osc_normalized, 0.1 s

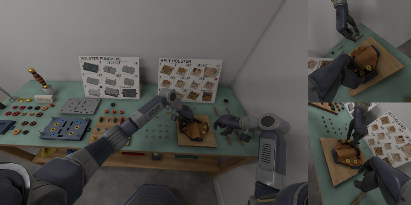R 433 -333 71, 0 0 -100, 79 61 0, 12, tips 15 28 124, 15 65 125, 7 43 74, -10 40 66, -22 39 59. L 487 -154 50, 0 1 -100, 0 100 1, 6, tips 15 -33 123, 15 -64 124, 7 -44 64, -10 -41 57, -22 -41 52. Base. Head 3 48. Camera 112 3 639, 67 4 -74, 5 -100 0

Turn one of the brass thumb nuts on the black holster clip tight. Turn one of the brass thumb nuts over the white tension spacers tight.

[0.000, 0.000, 0.000, 0.000, 0.000, 0.000, 0.77, 0.000, 0.000, 0.000, 0.000, 0.000, 0.000, 0.000, 0.000, 0.000, 0.000, 0.000, 0.000, 0.000, 0.000, 0.000, 0.000, 0.000, 0.000, 0.006, -0.002, 0.314, 0.82, 0.000, 0.000, 0.000, 0.000, 0.000, 0.000, -0.006, 0.000, 0.031, 0.000, 0.000, 0.031, 0.000, 0.006, 0.025, 0.000, 0.000, 0.000, 0.000, 0.000]
